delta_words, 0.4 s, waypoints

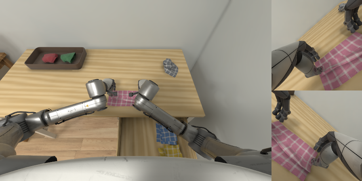R 38 639 412, 0 100 3, -7 -3 100, 31, tips 15 27 134, 25 74 135, 6 74 136, -11 75 132. L -155 637 418, 0 100 3, -12 3 -99, 29, tips 15 -28 134, 25 -74 136, 7 -73 136, -11 -74 131. Base. Head 0 56. Camera 1518, 0 83 56, 100 0 0

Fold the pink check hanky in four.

R down 28 away 31 tipnear 2 open 1t500499500i500500500m500500500r500500500 L down 29 away 31 tipnear 2 open 1t500500500m499500500r500501500 B500500500
